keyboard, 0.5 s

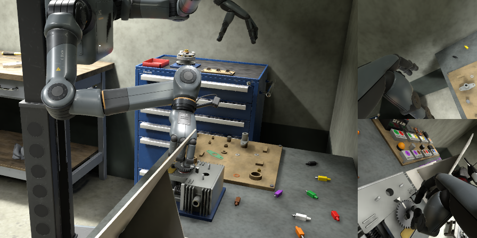R 26 427 908, -14 99 -1, 3 -1 -100, 2, tips 16 33 108, 25 57 108, 6 45 63, -14 43 56. L 211 159 1391, 0 100 0, -100 0 9, 96, tips 17 13 122, 29 -106 123, 6 -107 125, -18 -107 121. Base. Camera 522, 1 32 95, 100 -4 0

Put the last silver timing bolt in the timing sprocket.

R> d4 f3 w2 i2 q53 l9 z3 thumb 1 -2 0 index 0 1 0 middle 0 -1 3 ring 0 0 3 B 0 0 -0.1
